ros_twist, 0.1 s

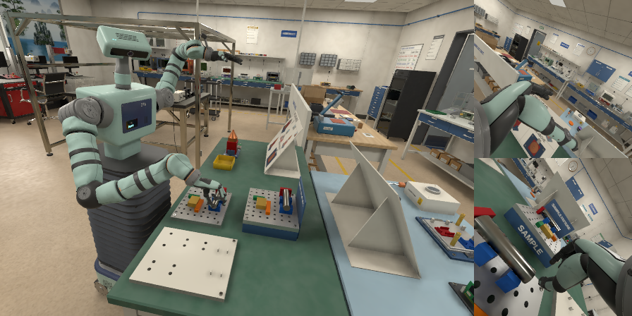R 596 -195 69, 35 -4 -94, 92 22 33, 18, tips 13 18 104, 12 61 105, 6 37 62. L 447 271 533, 88 -37 -28, -39 -92 0, 81, tips 13 10 103, 18 -89 104, 3 -89 105. Base. Camera 858 -808 548, -29 87 -41, 94 34 7

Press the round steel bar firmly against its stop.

right_twist: {linear: {x: -0.009, y: 0.047, z: -0.027}, angular: {x: 0.00, y: 0.00, z: 0.00}}
right_gripper: {position: 0.018}
right_thumb: {thumb_x: 0.000, thumb_y: 0.000, thumb_z: 0.000}
right_index: {index_x: 0.000, index_y: 0.000, index_z: 0.000}
right_middle: {middle_x: 0.000, middle_y: 0.000, middle_z: 0.000}
left_twist: {linear: {x: -0.004, y: -0.003, z: 0.002}, angular: {x: 0.00, y: 0.00, z: 0.00}}
left_gripper: {position: 0.081}
left_thumb: {thumb_x: 0.000, thumb_y: 0.000, thumb_z: 0.000}
left_index: {index_x: 0.000, index_y: 0.000, index_z: 0.000}
left_middle: {middle_x: 0.000, middle_y: 0.000, middle_z: 0.000}
cmd_vel: {linear: {x: 0.000, y: 0.000}, angular: {z: 0.00}}
